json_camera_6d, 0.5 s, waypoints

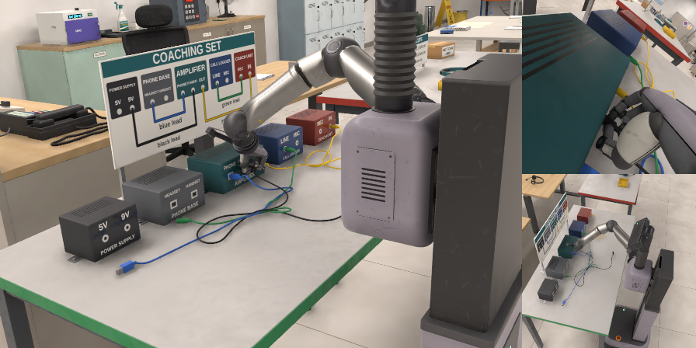R -31 2 1537, -15 86 48, 63 -29 72, 0, tips 13 33 87, 15 50 90, 5 34 53, -8 34 52. Base. Camera 546, -6 -94 -34
{"arm": {"position": [-0.031, 0.002, 1.537], "rotation": [-0.762, -0.413, 0.499, 0.629, -0.291, 0.721], "gripper": 0.000, "thumb": [0.013, 0.033, 0.087], "index": [0.015, 0.050, 0.090], "middle": [0.005, 0.034, 0.053], "ring": [-0.008, 0.034, 0.052]}, "base": [0.000, 0.000, 0.000]}

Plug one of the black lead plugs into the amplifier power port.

{"arm": {"position": [-0.029, 0.003, 1.536], "rotation": [-0.768, -0.412, 0.491, 0.622, -0.292, 0.727], "gripper": 0.000, "thumb": [0.020, 0.055, 0.069], "index": [0.022, 0.023, 0.068], "middle": [0.005, 0.034, 0.053], "ring": [-0.008, 0.034, 0.052]}, "base": [0.000, 0.000, 0.002]}
